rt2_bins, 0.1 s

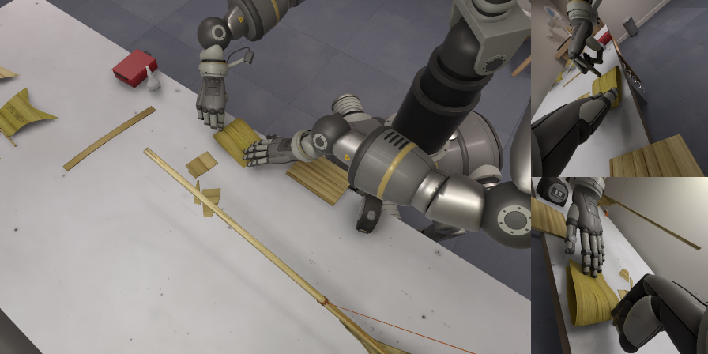R 602 33 777, 4 20 -98, 18 96 20, 0, tips 18 37 68, 14 44 106, 5 37 62, -9 33 56, -19 33 50. L 468 140 747, -3 2 -100, -86 51 4, 24, tips 46 -87 63, 22 -119 83, 4 -129 86, -15 -122 82, -34 -103 72. Camera 578 566 1466, -8 -48 -87, -99 14 1

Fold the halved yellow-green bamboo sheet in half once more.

0 120 125 127 129 128 134 255 128 128 128 128 126 128 128 128 128 128 128 128 128 128 128 128 128 128 128 128 128 226 128 128 128 128 128 128 128 128 128 128 128 128 128 128 128
